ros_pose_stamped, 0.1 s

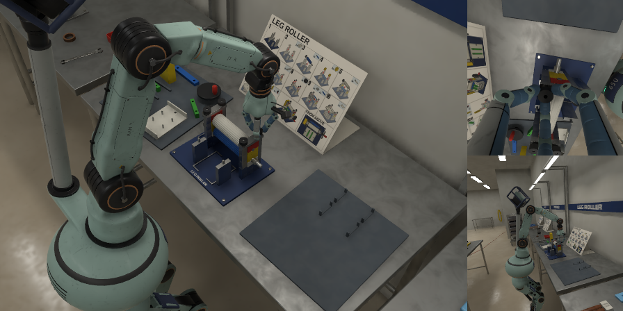R 411 -59 1042, 1 0 -100, -94 34 -1, 21, tips 0 -18 147, 17 10 146, -16 9 146. Base. Camera -294 -781 2076, 43 50 -75, 76 -65 0
pose: {position: {x: 0.4110, y: -0.0593, z: 1.0423}, orientation: {x: -0.574, y: 0.819, z: -0.004, w: 0.002}}
gripper: {position: 0.0211}
thumb: {thumb_x: 0.0000, thumb_y: -0.0178, thumb_z: 0.1468}
index: {index_x: 0.0170, index_y: 0.0102, index_z: 0.1464}
middle: {middle_x: -0.0155, middle_y: 0.0090, middle_z: 0.1461}
base: {forward: 0.0000, left: 0.0000, turn_left: 0.000}

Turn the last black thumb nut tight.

pose: {position: {x: 0.4109, y: -0.0593, z: 1.0423}, orientation: {x: -0.419, y: 0.908, z: -0.004, w: 0.001}}
gripper: {position: 0.0061}
thumb: {thumb_x: 0.0000, thumb_y: -0.0104, thumb_z: 0.1437}
index: {index_x: 0.0083, index_y: 0.0047, index_z: 0.1429}
middle: {middle_x: -0.0099, middle_y: 0.0053, middle_z: 0.1435}
